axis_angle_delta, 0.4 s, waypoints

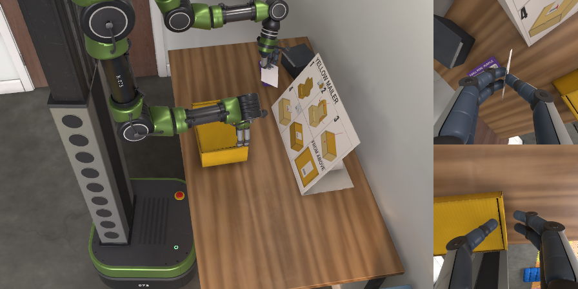R 407 -54 148, 0 -2 -100, 20 -98 2, 25, tips 0 -22 146, 12 20 147, -12 20 147. L 526 282 175, 16 12 -98, -53 -83 -19, 0, tips 0 6 144, 12 -7 146, -12 -8 146. Base. Camera 331 -1105 1445, 0 62 -79, 100 1 0

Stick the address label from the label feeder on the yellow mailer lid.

right position: 0.0 0.0 0.0; gripper: 2.6; thumb: 0.0 0.0 0.0; index: 0.0 0.0 0.0; middle: 0.0 0.0 0.0
left position: -5.6 -8.8 1.8; rotation: -0.81 0.13 0.56 5.9; thumb: 0.0 -0.8 -0.4; index: 0.0 0.7 -0.3; middle: 0.0 0.7 -0.3
